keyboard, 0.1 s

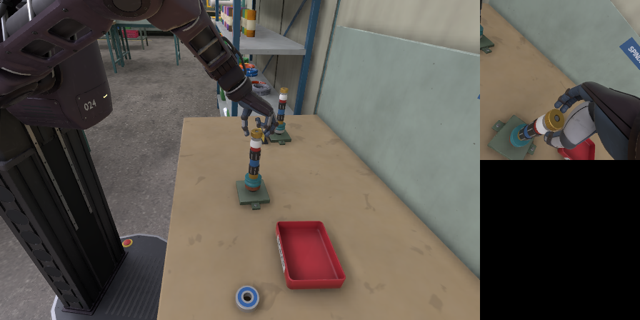R 55 292 582, 0 100 0, 99 0 11, 40, tips 12 13 104, 20 65 105, 6 65 105, -9 34 55, -18 33 50. Camera 506, 2 55 84, 100 -3 0

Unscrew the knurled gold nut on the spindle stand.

> f1 e12 x10
